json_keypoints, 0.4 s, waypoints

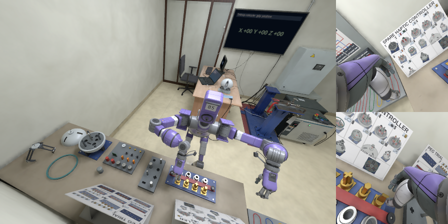R 561 -104 120, 2 0 -100, 100 -6 2, 26, tips 15 26 125, 23 67 126, 7 67 125, -10 40 65. L 530 354 243, 0 0 -100, -100 0 0, 50, tips 15 -14 124, 24 -80 125, 6 -79 125, -10 -40 66. Base. Camera 961 -102 1000, -75 -21 -63, -31 95 6
{"right": {"points": [557.9, -104.1, 239.5, 537.6, -102.3, 119.1, 583.5, -104.9, 120.0], "thumb": [15.1, 26.3, 124.6], "index": [23.4, 67.4, 125.7], "middle": [6.5, 67.4, 125.3], "ring": [-9.8, 40.1, 65.0]}, "left": {"points": [529.6, 354.6, 362.7, 495.0, 354.2, 242.5, 565.1, 354.3, 242.8], "thumb": [14.6, -14.3, 124.0], "index": [24.1, -79.7, 125.2], "middle": [6.0, -79.2, 125.0], "ring": [-10.2, -40.0, 66.0]}, "base": [0.0, 0.0, 0.000]}

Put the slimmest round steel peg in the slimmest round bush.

{"right": {"points": [582.3, -251.9, 241.5, 558.6, -251.6, 121.4, 606.9, -252.6, 121.6], "thumb": [15.2, 25.4, 124.6], "index": [23.3, 67.9, 125.7], "middle": [6.5, 67.9, 125.3], "ring": [-9.8, 40.2, 66.2]}, "left": {"points": [529.5, 354.5, 363.1, 494.8, 354.0, 242.9, 565.2, 354.2, 243.2], "thumb": [14.7, -14.2, 124.0], "middle": [6.0, -79.9, 125.0], "ring": [-10.2, -39.7, 65.7]}, "base": [0.2, 0.2, 0.000]}
